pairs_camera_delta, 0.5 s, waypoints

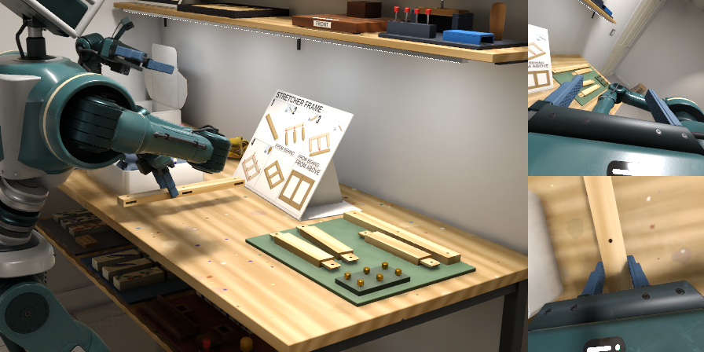R -246 36 1969, 33 82 46, 56 23 -80, 40. L -262 -269 1806, 83 27 -49, -47 -13 -87, 110. Base. Camera 1445, 1 -96 -28

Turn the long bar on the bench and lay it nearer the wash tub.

R: position x=-2 y=+35 z=+18 rotation rx=+0.0 ry=+0.5 rz=+0.1 grip=-18 | L: position x=+0 y=+0 z=+0 | base forward=+0 left=+0 turn_left=+0.0
